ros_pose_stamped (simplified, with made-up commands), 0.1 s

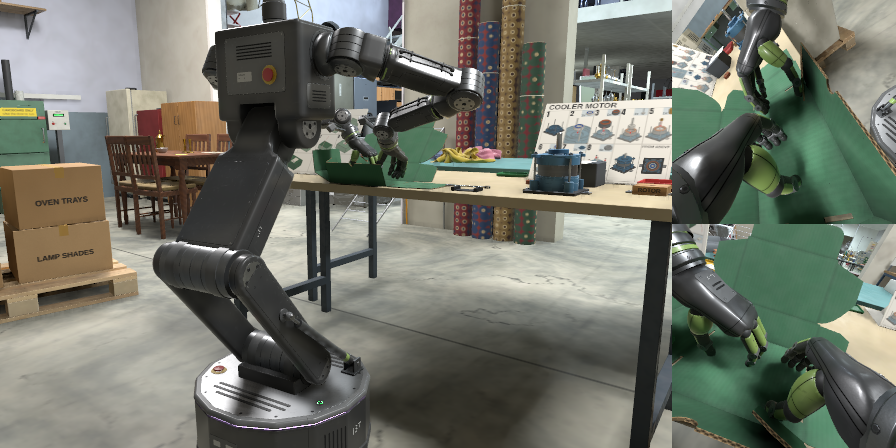R 436 -112 813, 16 40 -90, 98 -19 8, 64, tips 16 8 124, 21 87 125, 4 87 125, -12 88 122, -28 89 109. L 473 -11 799, 1 6 -100, -1 100 6, 57, tips 15 -11 125, 20 -83 125, 4 -82 125, -13 -83 122, -28 -85 109. Base. Camera -1125 -916 968, 83 53 -18, 54 -84 -1
right_pose: {position: {x: 0.4359, y: -0.1119, z: 0.8128}, orientation: {x: -0.747, y: -0.627, z: -0.194, w: 0.107}}
right_gripper: {position: 0.0635}
right_thumb: {thumb_x: 0.0161, thumb_y: 0.0082, thumb_z: 0.1242}
right_index: {index_x: 0.0210, index_y: 0.0868, index_z: 0.1254}
right_middle: {middle_x: 0.0041, middle_y: 0.0867, middle_z: 0.1253}
right_ring: {ring_x: -0.0124, ring_y: 0.0875, ring_z: 0.1216}
right_little: {little_x: -0.0278, little_y: 0.0893, little_z: 0.1092}
left_pose: {position: {x: 0.4729, y: -0.0108, z: 0.7993}, orientation: {x: -0.006, y: 1.000, z: 0.029, w: 0.007}}
left_gripper: {position: 0.0569}
left_thumb: {thumb_x: 0.0151, thumb_y: -0.0110, thumb_z: 0.1245}
left_index: {index_x: 0.0203, index_y: -0.0834, index_z: 0.1252}
left_middle: {middle_x: 0.0039, middle_y: -0.0825, middle_z: 0.1253}
left_ring: {ring_x: -0.0129, ring_y: -0.0831, ring_z: 0.1219}
left_little: {little_x: -0.0278, little_y: -0.0852, little_z: 0.1092}
base: {forward: 0.0000, left: 0.0000, turn_left: 0.000}

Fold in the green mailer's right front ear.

right_pose: {position: {x: 0.4369, y: -0.1122, z: 0.8121}, orientation: {x: -0.747, y: -0.627, z: -0.194, w: 0.108}}
right_gripper: {position: 0.0659}
right_thumb: {thumb_x: 0.0157, thumb_y: 0.0056, thumb_z: 0.1252}
right_index: {index_x: 0.0209, index_y: 0.0869, index_z: 0.1254}
right_middle: {middle_x: 0.0040, middle_y: 0.0869, middle_z: 0.1253}
right_ring: {ring_x: -0.0125, ring_y: 0.0878, ring_z: 0.1216}
right_little: {little_x: -0.0278, little_y: 0.0894, little_z: 0.1093}
left_pose: {position: {x: 0.4714, y: -0.0070, z: 0.7820}, orientation: {x: -0.008, y: 0.999, z: 0.052, w: 0.004}}
left_gripper: {position: 0.0655}
left_thumb: {thumb_x: 0.0152, thumb_y: -0.0111, thumb_z: 0.1245}
left_index: {index_x: 0.0201, index_y: -0.1006, index_z: 0.1238}
left_middle: {middle_x: 0.0033, middle_y: -0.0824, middle_z: 0.1263}
left_ring: {ring_x: -0.0128, ring_y: -0.0833, ring_z: 0.1219}
base: {forward: 0.0000, left: -0.0001, turn_left: 0.000}
